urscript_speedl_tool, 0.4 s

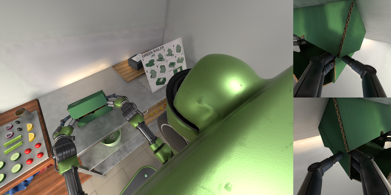R -269 626 480, -93 13 34, -36 -17 -92, 0, tips 0 -7 142, 12 10 148, -12 10 147. L -444 629 354, -2 13 99, -98 17 -4, 0, tips 0 7 142, 12 -10 148, -12 -10 148. Base. Head -50 52. Camera 1584, 0 79 61, 100 0 0

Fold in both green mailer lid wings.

speedl(in_tool([-0.003, 0.002, -0.005, 0.02, -0.02, -0.01]), a=5) # right
rq_move(200) # right
set_thumb([0.000, -0.043, 0.008]) # right
set_index([0.000, 0.028, -0.001]) # right
set_middle([0.000, 0.025, -0.001]) # right
speedl(in_tool([0.010, -0.043, -0.061, 0.00, 0.00, 0.00]), a=5) # left
rq_move(167) # left
set_thumb([0.000, 0.075, 0.005]) # left
set_index([0.000, -0.053, -0.001]) # left
set_middle([0.000, -0.055, -0.001]) # left
set_base([0.000, 0.000, 0.000])
set_head([0.00, 0.00])
